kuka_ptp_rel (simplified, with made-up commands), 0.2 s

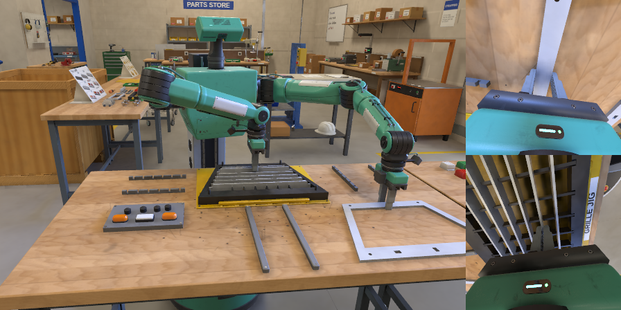R joints 104 13 -107 115 -83 71 23, 425 34 47, 0 0 -100, -97 25 0, 3. L joints 95 34 -112 58 104 -75 -84, 759 350 7, 0 -1 -100, 97 -25 1, 32. Torso joints 586. Base. Camera 1454 -451 509, -88 34 -34, 35 94 1

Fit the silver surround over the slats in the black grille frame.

R: PTP_REL {A1 -0.52, A2 -0.13, A3 -0.39, A4 -0.21, A5 -0.61, A6 -0.27, A7 0.04}
R: GRIP(0.0)
L: PTP_REL {A1 -0.06, A2 -0.28, A3 -0.03, A4 -0.50, A5 0.09, A6 -0.35, A7 -0.06}
L: GRIP(18.0)
